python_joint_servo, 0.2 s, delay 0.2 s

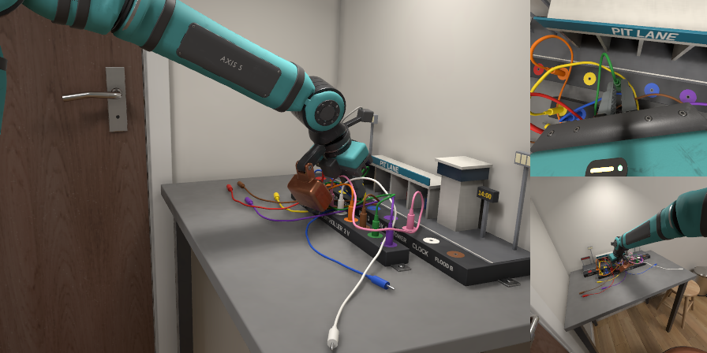R joints -9 6 109 15 31 156, 796 154 52, 53 23 -82, 39 -92 0, 10. Camera 292 -757 342, 31 92 -25, 95 -32 1
arm.servo_j([-0.165, 0.102, 1.902, 0.268, 0.549, 2.714])
arm.gripper.move(0.010)

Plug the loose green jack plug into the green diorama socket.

arm.servo_j([-0.165, 0.102, 1.903, 0.268, 0.549, 2.714])
arm.gripper.move(0.025)
